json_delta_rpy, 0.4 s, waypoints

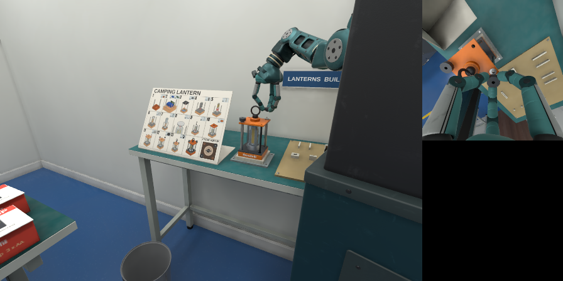R 312 446 201, 0 0 -100, 64 -77 0, 20, tips 0 -16 152, 16 9 153, -17 10 153. Base. Camera -408 41 370, 66 66 -35, 70 -72 -2

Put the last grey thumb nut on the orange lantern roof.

{"arm": {"position": {"x": 0.0, "y": 0.1, "z": -22.3}, "grip": 0.04, "thumb": {"thumb_x": 0.0, "thumb_y": 10.1, "thumb_z": -4.9}, "index": {"index_x": -14.2, "index_y": -8.6, "index_z": -7.1}, "middle": {"middle_x": 14.3, "middle_y": -7.6, "middle_z": -7.2}}}
